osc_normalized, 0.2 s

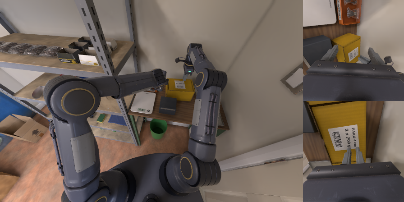R 627 -392 1025, 3 1 -100, 96 -29 3, 13. L 549 -186 1089, 66 -34 -67, 60 -31 74, 91. Base. Head -11 50. Camera 49 -16 1525, 62 -12 -77, -19 -98 0

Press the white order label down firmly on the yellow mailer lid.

[-0.148, -0.037, 0.111, 0.095, -0.038, -0.132, 0.04, 0.000, 0.000, 0.000, 0.000, 0.000, 0.000, -0.65, 0.000, 0.000, 0.000, 0.000, 0.000]
